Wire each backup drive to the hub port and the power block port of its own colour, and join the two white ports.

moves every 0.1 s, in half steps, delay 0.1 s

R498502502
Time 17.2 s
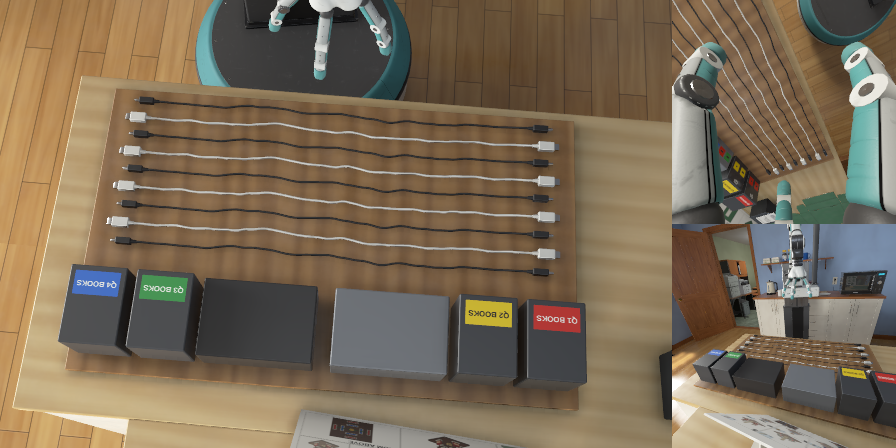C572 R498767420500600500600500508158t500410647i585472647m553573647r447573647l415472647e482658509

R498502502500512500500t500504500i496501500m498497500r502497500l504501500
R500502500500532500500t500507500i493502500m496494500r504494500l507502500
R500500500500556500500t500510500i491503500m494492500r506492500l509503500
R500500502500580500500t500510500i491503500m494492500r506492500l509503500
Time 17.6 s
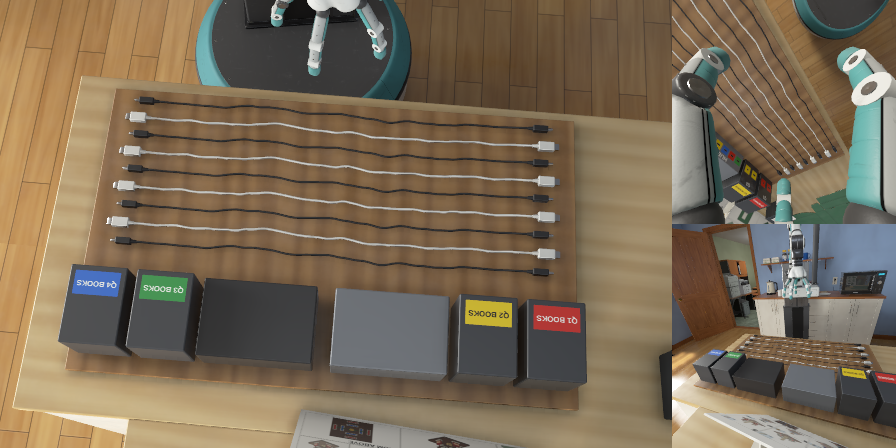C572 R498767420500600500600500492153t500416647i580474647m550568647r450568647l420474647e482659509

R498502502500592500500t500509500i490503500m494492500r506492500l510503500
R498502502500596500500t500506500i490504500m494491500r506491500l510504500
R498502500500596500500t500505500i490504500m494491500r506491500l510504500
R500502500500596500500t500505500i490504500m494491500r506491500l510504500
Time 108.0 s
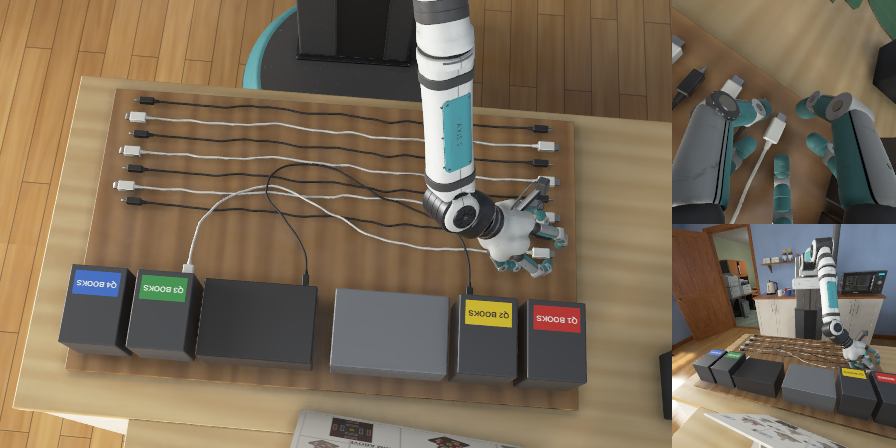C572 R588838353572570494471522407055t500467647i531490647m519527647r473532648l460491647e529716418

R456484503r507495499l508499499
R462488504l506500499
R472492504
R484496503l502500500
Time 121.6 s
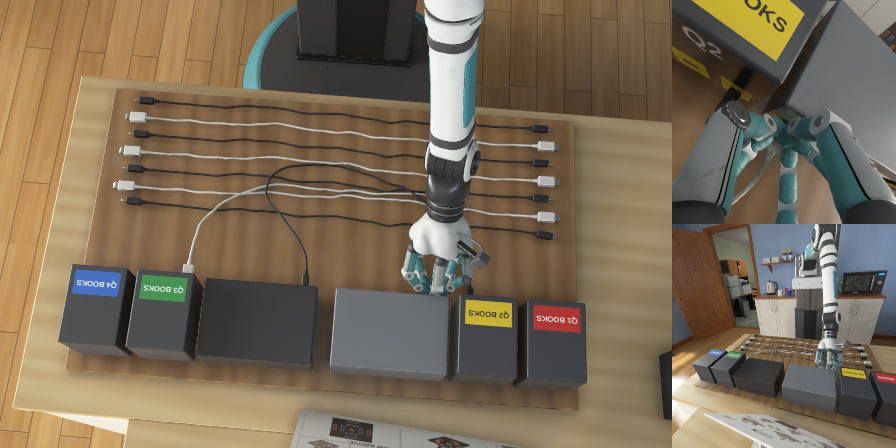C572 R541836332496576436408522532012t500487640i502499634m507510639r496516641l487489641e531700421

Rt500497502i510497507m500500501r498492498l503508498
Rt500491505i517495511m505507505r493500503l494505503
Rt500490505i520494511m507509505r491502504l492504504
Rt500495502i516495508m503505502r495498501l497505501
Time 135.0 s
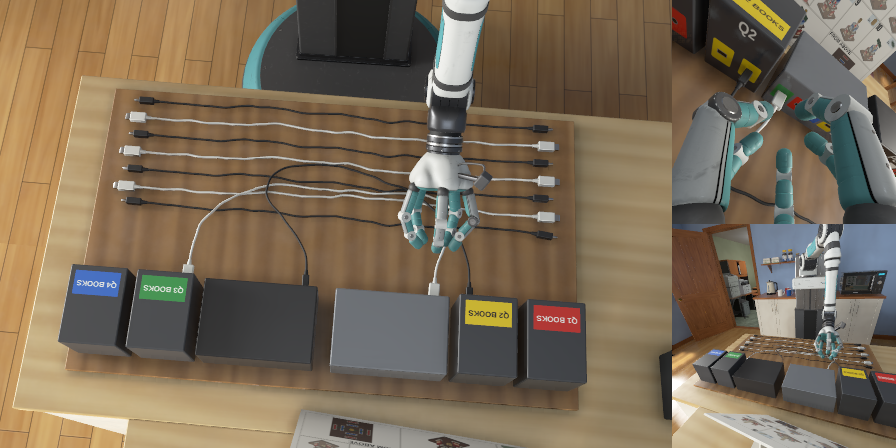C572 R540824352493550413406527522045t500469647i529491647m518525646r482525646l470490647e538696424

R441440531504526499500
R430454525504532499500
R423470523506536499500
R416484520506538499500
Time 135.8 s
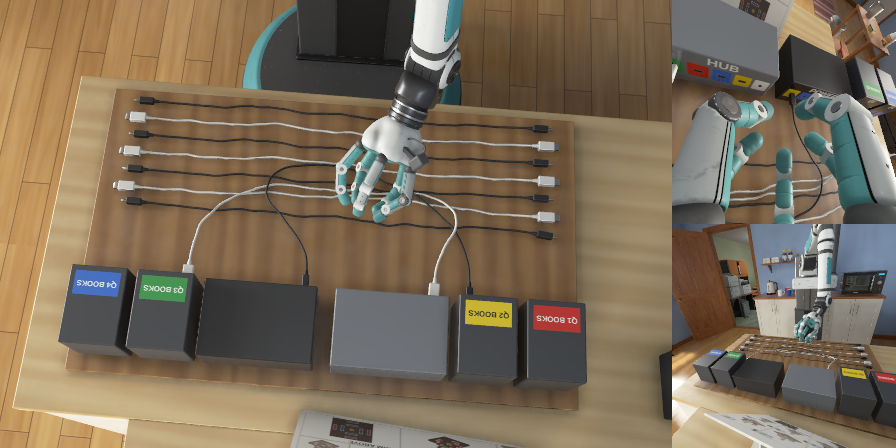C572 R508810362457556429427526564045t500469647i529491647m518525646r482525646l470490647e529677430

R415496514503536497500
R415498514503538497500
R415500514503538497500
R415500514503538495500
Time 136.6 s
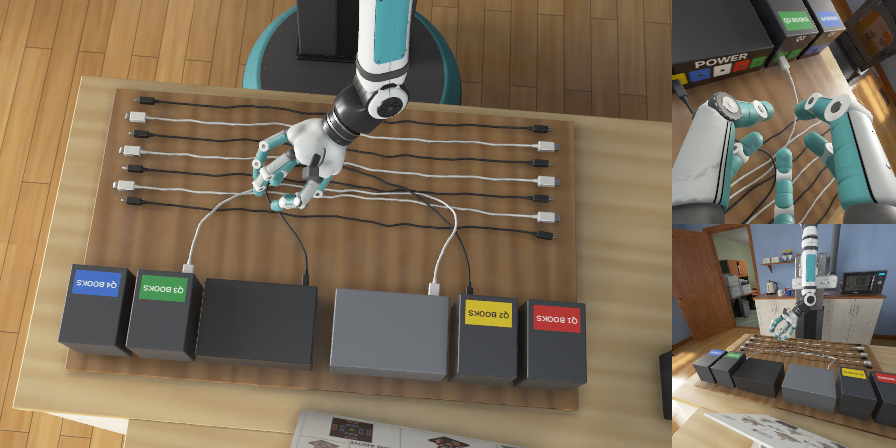C572 R471810369431563463473525593045t500469647i529491647m518525646r482525646l470490647e513676428

R415510512503538495500
R415514512501536496500
R415520514501536496500
R419528511501536496500
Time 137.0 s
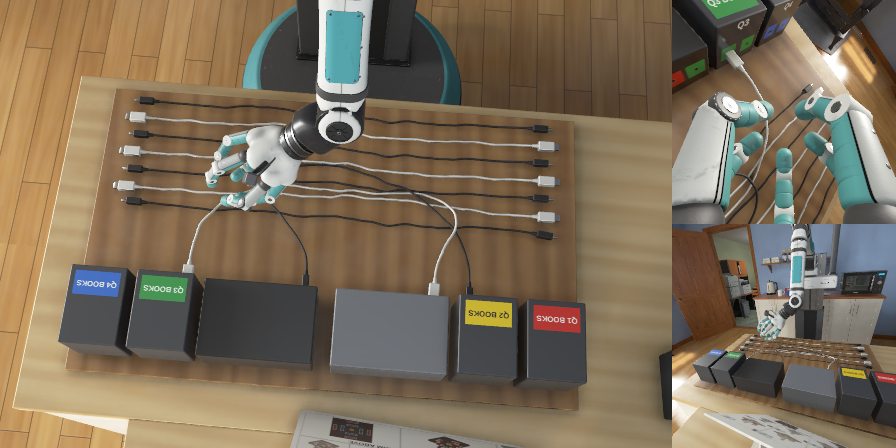C572 R455812371427566481497524597045t500469647i529491647m518525646r482525646l470490647e503680426

R422536510501536496500
R428548509501530496500
R436554508499522496500
R448554505500514498500
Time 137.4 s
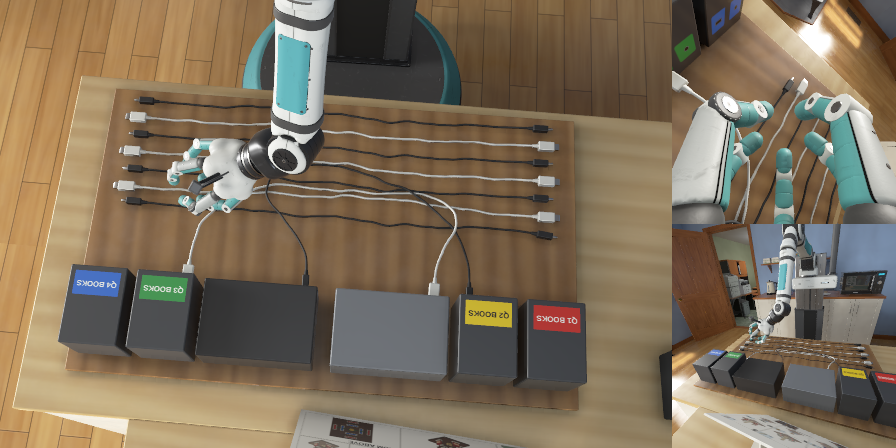C572 R436821374427569503524522594045t500469647i529491647m518525646r482525646l470490647e493689423

R460548504
R470538504
R478528503
R488516503
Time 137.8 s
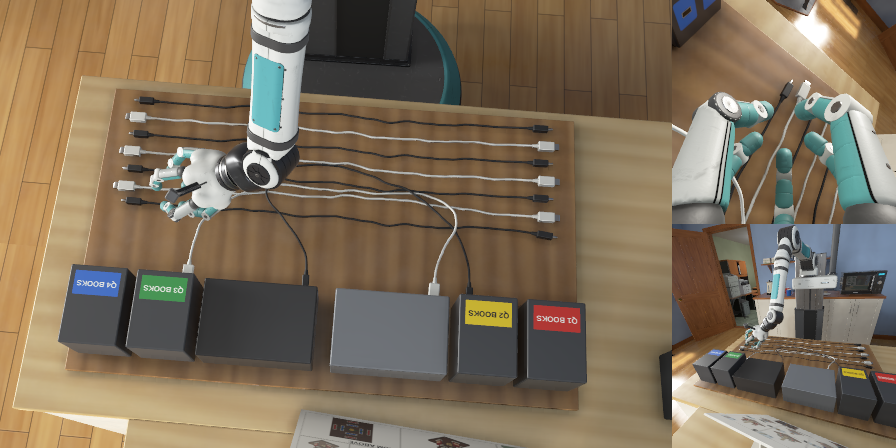C572 R428830375428569506529522593045t500469647i529491647m518525646r482525646l470490647e487699421

hold
hold
R484504501t500502500i498500500m499499500r500499500l502501500
R466508503498502500500t500504500i496501500m498497500r502497500l504502500
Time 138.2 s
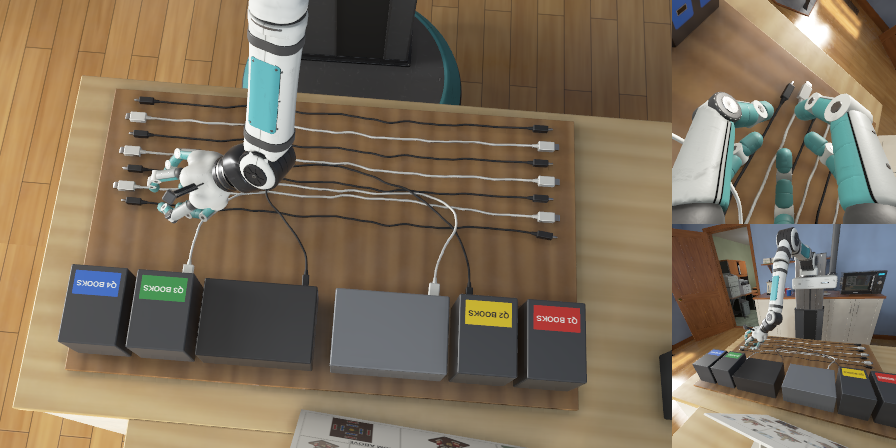C572 R427832375428569505528522593045t500469647i529491647m518525646r482525646l470490647e486701421

R448512507t500507497i490503496m494492496r506492497l511504496
R440514507498502498500t500501500i499500500m500499500r500500501l502500500
R440520505t500500501i500500501m500500501r500500501l500500501
R448524505t500506498i491503496m495493497r505493496l509503496
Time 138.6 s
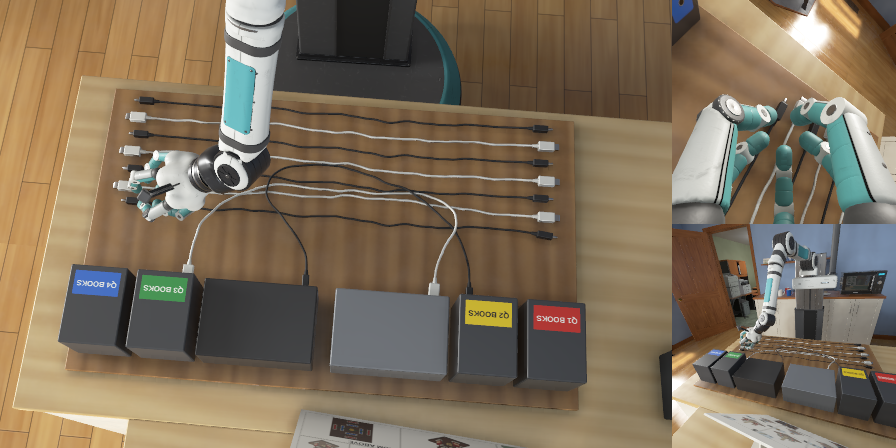C572 R416834376428570506530523593036t500474646i524492645m515520645r484521646l476492646e480704422

R462530504t500500501i501500501m500501501r500500501l499500501
R476534503r499501501l498499501
R490530502500500500500
R497522503t500498500
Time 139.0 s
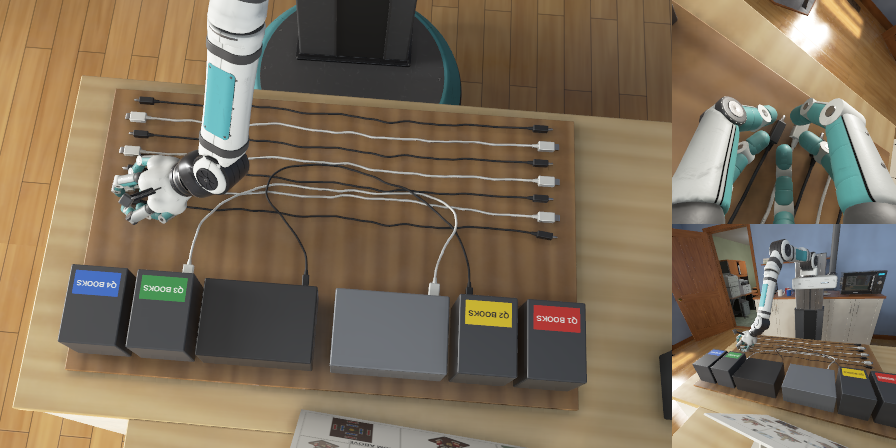C572 R408841376428570506530523593035t500474647i524492646m515521646r485521646l476492646e475711423

R498512502
Rl499500500
hold
Rl498500500
Rt500501500i498501500m499499500r499499501l501501500
R498506502t500505500i495502500m497496500r502496500l504502500
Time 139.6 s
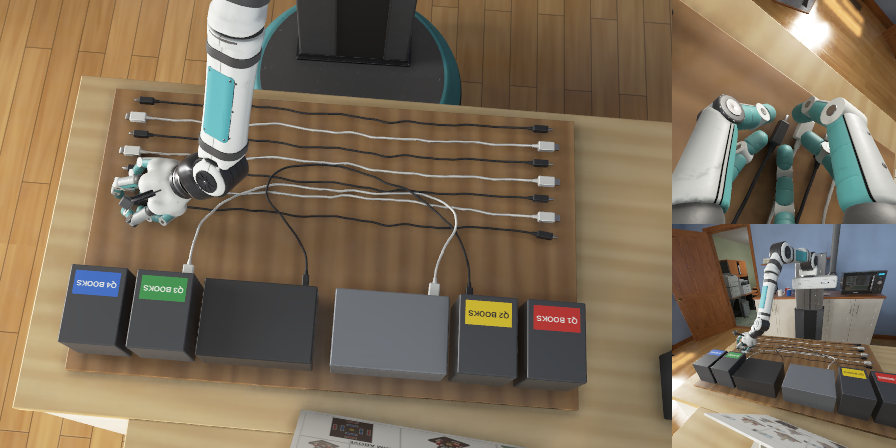C572 R408842376429570506530522593037t500473646i525492647m516522647r486521646l476492646e474714423

R499508504t500508500i491503500m495493500r504493500l508503500
R498510502t500510500i489503500m494491500r505491500l510504500
R498508502t500508500i494502499m497495499r501496500l504502500
R498508502i494502499m497495500r497501500l497500500
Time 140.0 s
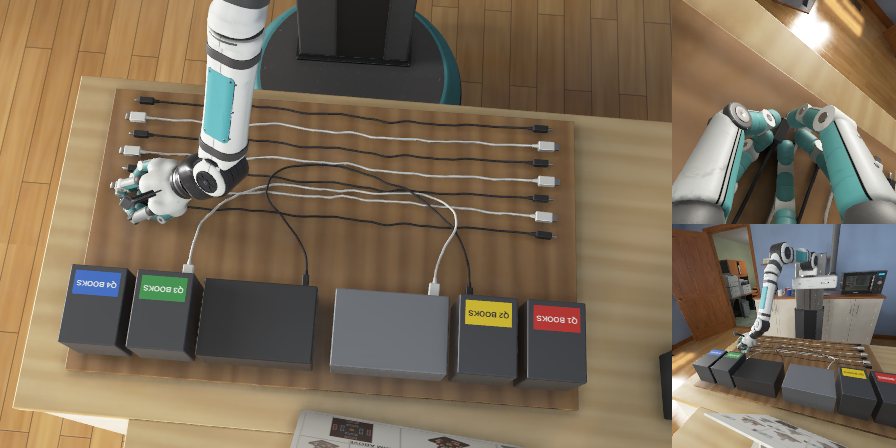C572 R408844376429570506530522593020t500482647i517495647m511515647r491516647l483493647e474714423

Rt500501500i497501499m498498499r500496499l503503499
Rt500505497i491503496m494493496r504490496l510505496
Rt500510494i485505490m491487490r508484491l517508491
Rt500513492i481506487m489484488r510480487l521510487
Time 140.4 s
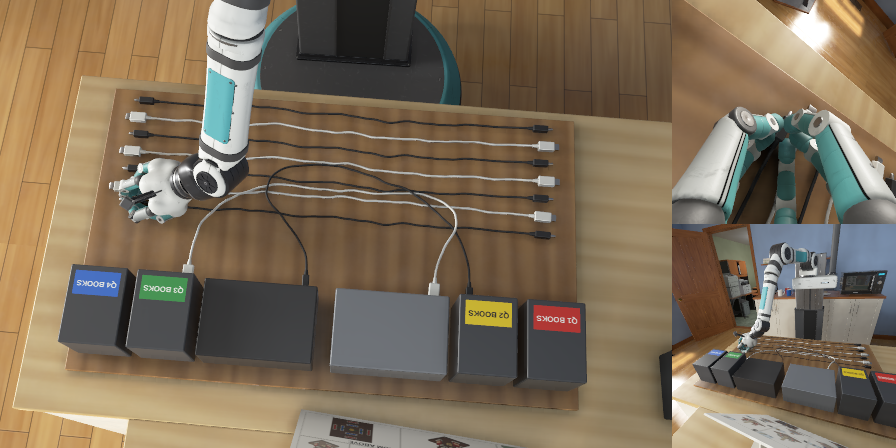C572 R408844376429570506530523593014t500486646i512496646m508511646r493515646l485492647e474715423

Ri484505489
hold
hold
Rt500507495i489504492m493490492r507485490l514509489
R500498502t500498499i500500498m500499498r500495496l503505496
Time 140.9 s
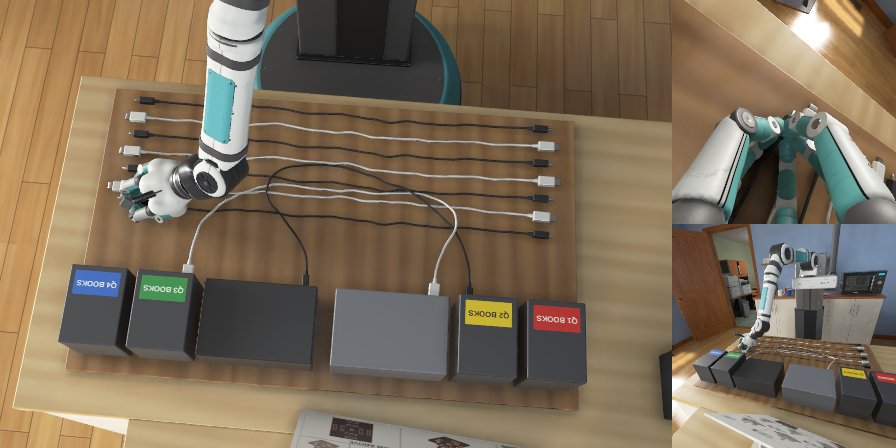C572 R408844376429570506530523593006t500489644i508497643m506508643r496513645l489492645e474715423

Rt500487502i513496502m507510502r492505500l491500500
R500496500t500485503i517495504m510514504r489509502l486499502
Rr489509503l486499502
R500498502m505507502r489508503l489500501
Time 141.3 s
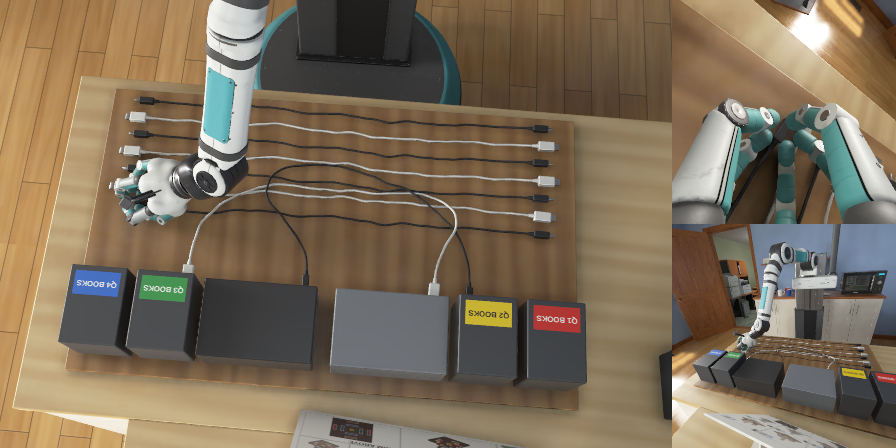C572 R408843376428570506530523593027t500477646i520493646m513517646r490518645l479491646e474714423

R501500504r490507502l494501501
R503498503t500499500r491506502l495501501
R503486503i501500500r492506502
R504474501r493505502l497500501
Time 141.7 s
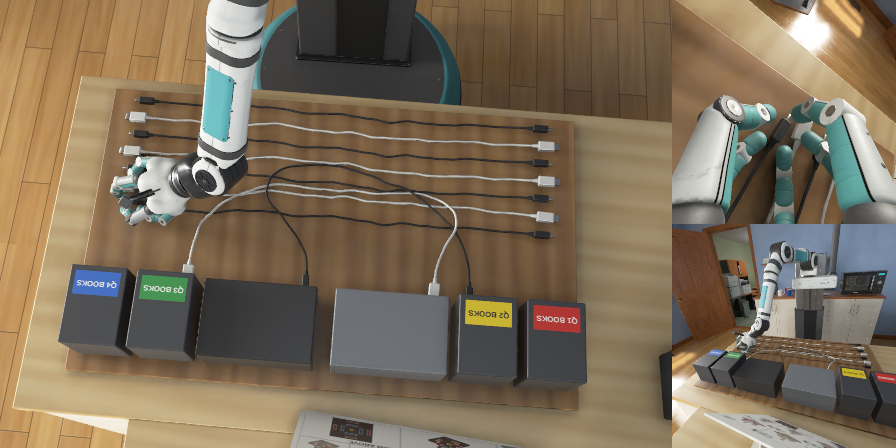C572 R408842376429570506530523593038t500473647i525492647m516521647r484522646l473492646e474713423

R514470499r497503501l501500500
R528474498r503498500l502500500
R538480496r505496499
R542486495
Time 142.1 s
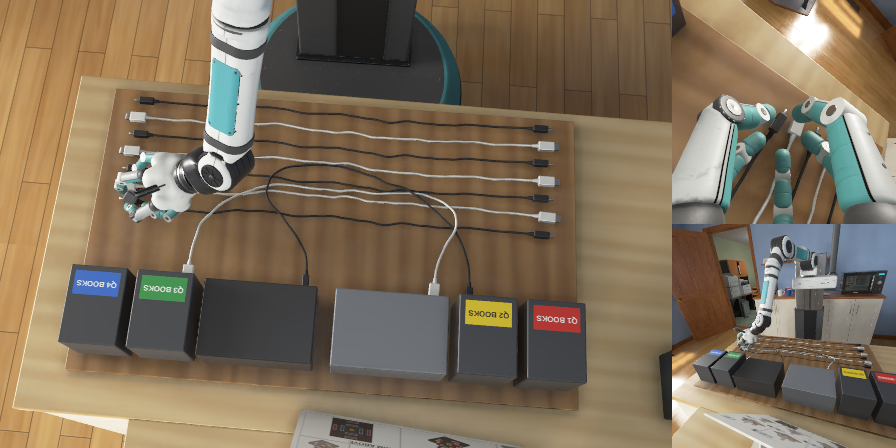C572 R412836376429570506530523593041t500473646i525492647m516522647r480525647l473492647e476707423

R536492498
R528496498
R514498499
Rr501500500
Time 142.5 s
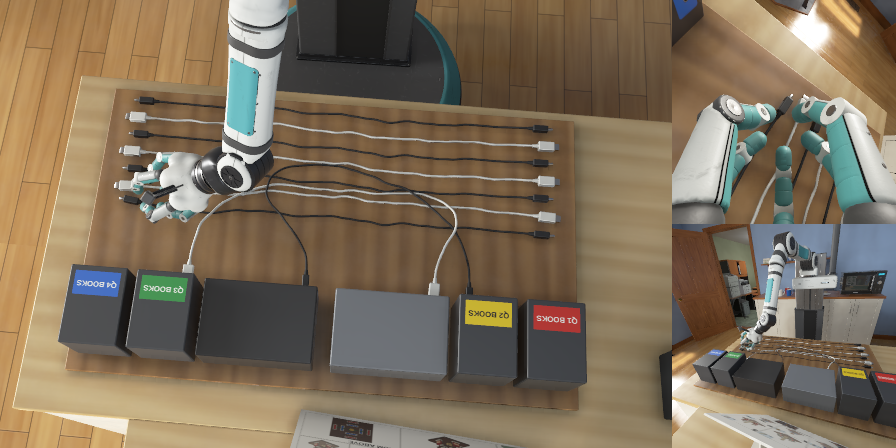C572 R419834375428570506530523593038t500473646i525492647m516522647r483522647l474492647e481705422

hold
hold
R480502504500506500500
R462506506500512500500
R452512506500516500500
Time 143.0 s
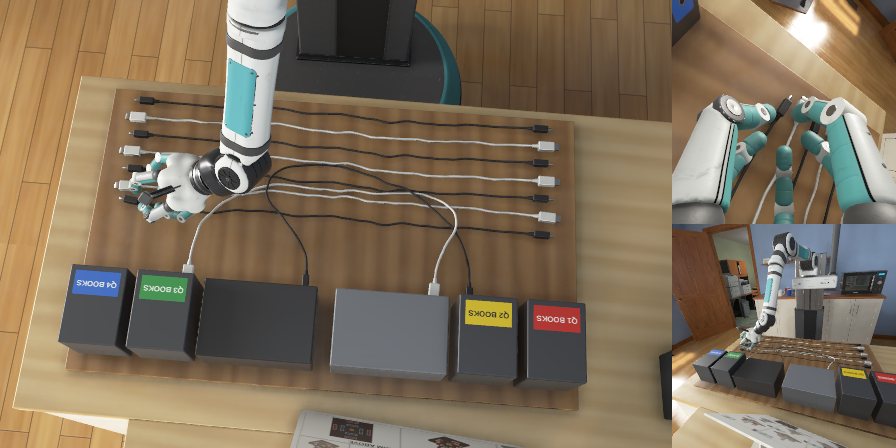C572 R417834375429570508533523592038t500473646i525492647m516522647r484522647l474492647e480705422

R453518508500516502500
R462526506500510502500
R475534505500504500500
R488532503
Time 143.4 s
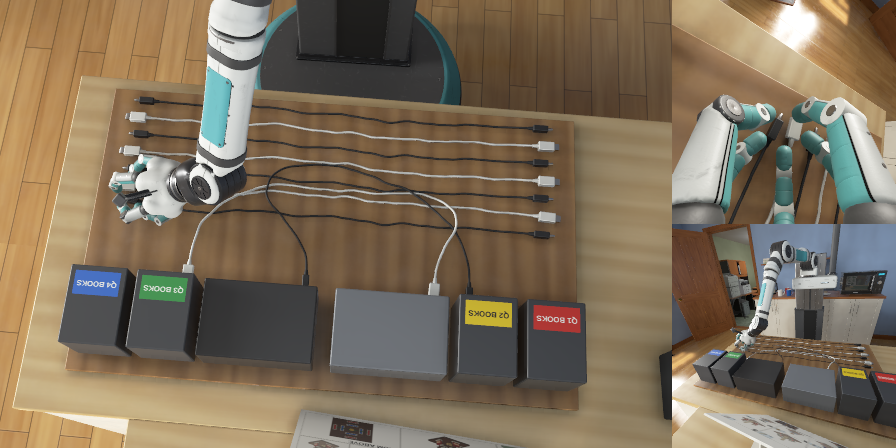C572 R408839376429569515541522588038t500473646i525492647m516522647r484522647l474492647e475713422

R495524503
R498514502
hold
hold
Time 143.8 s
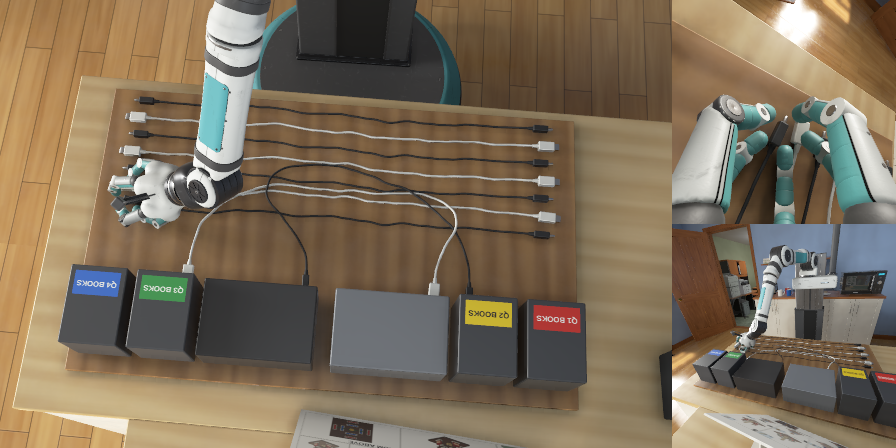C572 R407843376429569515541523588037t500473646i525492647m516522647r486522646l475492646e474717422

Rr498500501l498500501
Rt500501500i498501500m499498500r499499501l499500501
R499506504t500505500i494502500m497496500r501496501l503502501
R499508504t500508500i491503500m495493500r503494501l506503501
R499508504t500511500i489503499m493491499r504492500l508504500
R499508504i494502499m496495499r502495500l504502500
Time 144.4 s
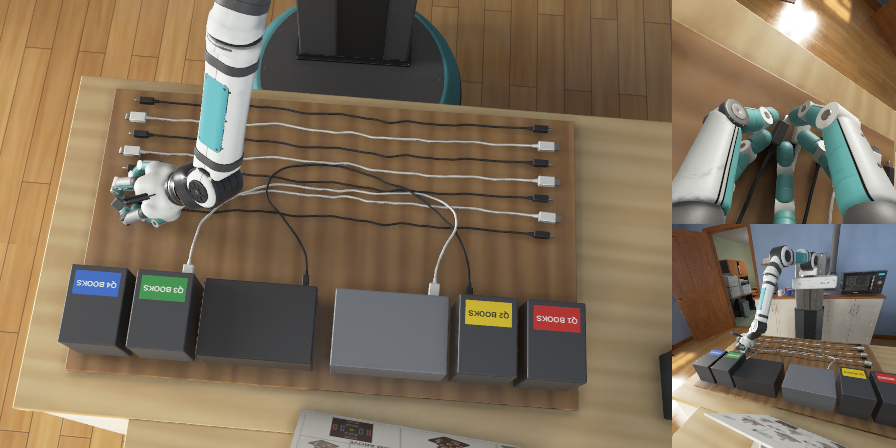C572 R407843376430569515541523588026t500479647i519494647m513517647r489517647l481493646e474718422

R499508504i495502500m497495500r498500500l497500500
Rt500501499i498501499m499498499r500496499l502503499
R500506502t500504497i492503495m495493496r503491496l508505496
Rt500509494i485505490m491488491r508485491l515508492
